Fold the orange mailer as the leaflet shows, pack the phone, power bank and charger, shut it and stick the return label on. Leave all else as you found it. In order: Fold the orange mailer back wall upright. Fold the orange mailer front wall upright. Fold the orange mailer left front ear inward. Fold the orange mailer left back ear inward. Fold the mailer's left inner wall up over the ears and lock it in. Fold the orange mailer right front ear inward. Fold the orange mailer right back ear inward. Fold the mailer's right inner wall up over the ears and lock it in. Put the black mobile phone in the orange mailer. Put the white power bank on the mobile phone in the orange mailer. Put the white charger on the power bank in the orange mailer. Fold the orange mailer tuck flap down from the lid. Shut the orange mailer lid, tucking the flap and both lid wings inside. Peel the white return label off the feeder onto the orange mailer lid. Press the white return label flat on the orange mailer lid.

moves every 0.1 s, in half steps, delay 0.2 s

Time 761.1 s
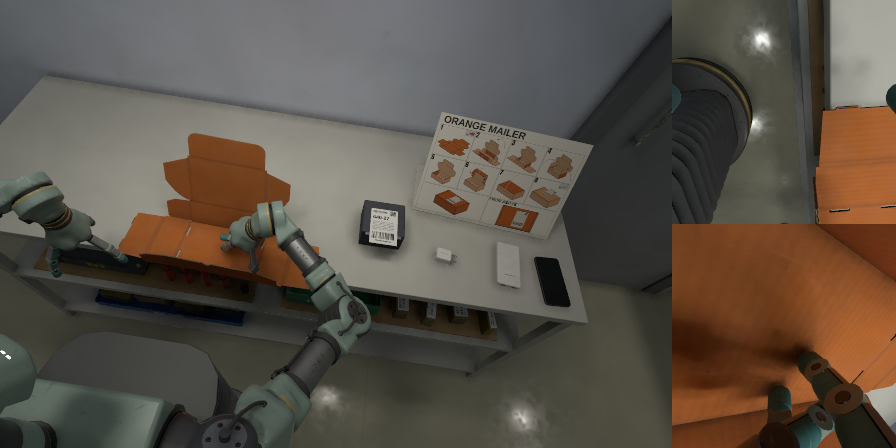C557 R450733381448584518418445519035t500534630i513513656m478509657e523699317 L371716363499600505472495596142t500581647i571459646m429459646e307647333

Rm529479486 L536576517
Rm530479486 L532552530
Rm531479485 L527524552499502502500
L525506569497502503500
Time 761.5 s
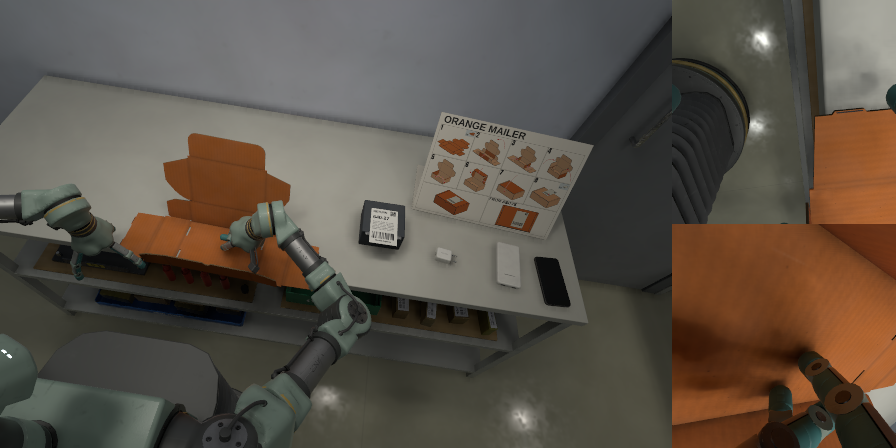C557 R450733382448584518418445519035t500534630i513513656m478509657e523699317 L377729367499600505474495596142t500581647i571459646m429459646e313654338

Ri498498499m532478484 L536496574493504506500
Rm530478484 L550492569493504506500
Rm529477484 L568490553493504506500
L579488534493502506500
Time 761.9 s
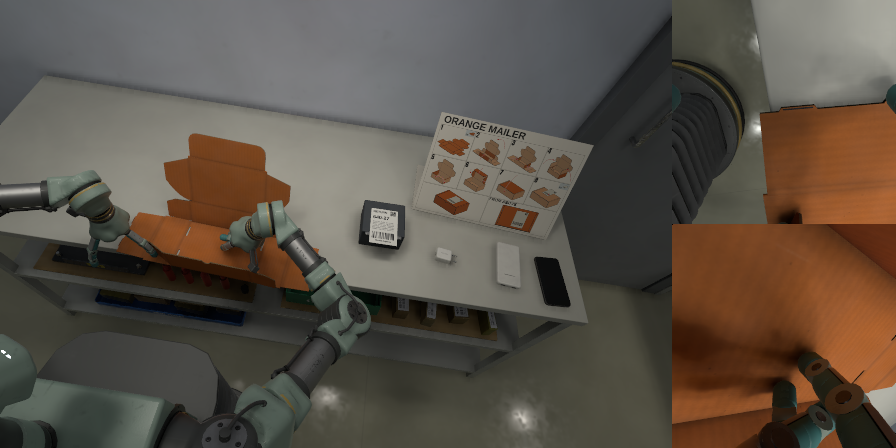C557 R450733381448584518418445519030t500534630i513513655m485509656e523699317 L382731378497600502475498597142t500581647i571459646m430458647e321656344

Rm524477485 L585488511493502506500
Ri499498500 L586492489493504506500
Rm521477485 L578496470493504506500m498501499
Ri500498500m520477486 L565500455493504506500m497500499
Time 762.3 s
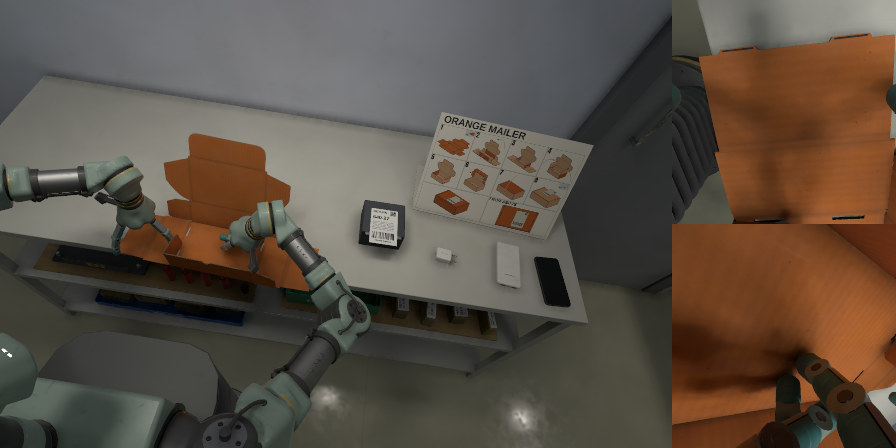C557 R450733381448584517419445519026t500534630i512512655m491509654e523699317 L395730384494600497477502597142t500581647i571459646m431459647e337655352

Rm519476486 L547500451494502504500
Rm517477487 L529500456495502502500m497498499
Ri501499500m516476487 L514500474497502501500
Rm515476488 L504500486m499498499
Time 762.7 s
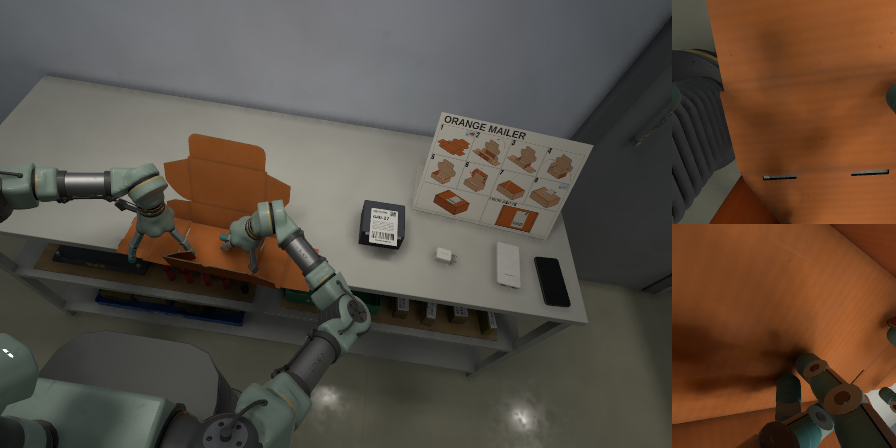C557 R450733381447583517419445519025t500534630i512512655m492509654e523699317 L406730377490599493479505598142t500581647i571459646m429461647e348655355

Rm514476488
Ri502499500m513476488 Lm500498500
Rm512476489
Rm511476490
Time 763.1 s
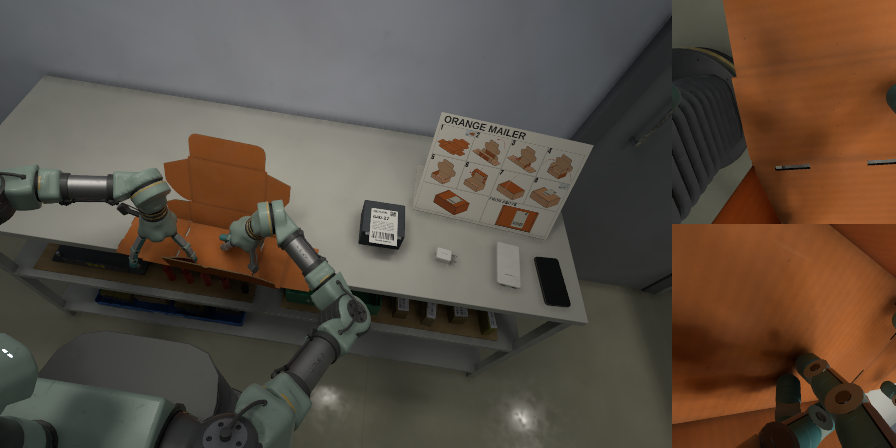C557 R450733381448583517419445519025t500534630i512512655m492508654e523699317 L407730375490599493480505598142t500581647i571459646m428460646e349655355

Ri501498500m509476490 Lm501498500
Ri500498500m508475491
Rm507475491 L499498497m501499500
Rm507475491
